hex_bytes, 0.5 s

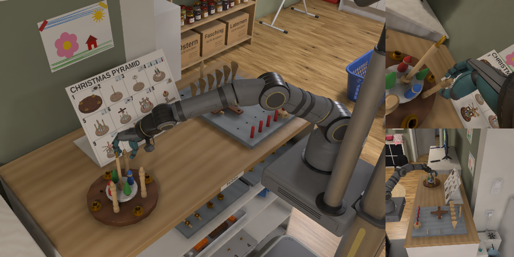R -204 837 902, -15 99 4, -94 -15 29, 30, tips 13 18 104, 20 61 105, 6 61 105. Base. Camera 971, 1 63 78, 100 -1 0

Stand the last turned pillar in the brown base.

5348445398867F98BAA07800800800800800800800800800800800800
